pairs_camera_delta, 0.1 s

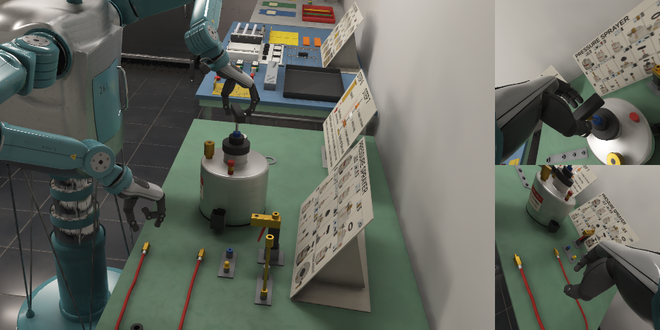R -229 134 1163, -6 88 48, 91 -15 39, 20, tips 15 22 124, 15 72 126, 6 43 74. L -25 -151 1412, -7 88 48, -98 4 -20, 40, tips 15 -19 124, 24 -74 125, 7 -74 125. Base. Camera 868, 6 -88 -48

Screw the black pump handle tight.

R: position x=+0 y=+0 z=+0 rotation rx=+0.0 ry=+0.0 rz=+0.2 grip=-1 thumb thumb_x=+0 thumb_y=+0 thumb_z=+0 index index_x=+0 index_y=-1 index_z=+0 middle middle_x=+0 middle_y=+0 middle_z=-1 | L: position x=+0 y=+0 z=+0 rotation rx=-0.1 ry=+1.3 rz=+0.7 grip=-9 thumb thumb_x=+0 thumb_y=-5 thumb_z=+0 index index_x=+0 index_y=+5 index_z=+0 middle middle_x=+0 middle_y=+5 middle_z=+0 | base forward=+0 left=+0 turn_left=+0.0
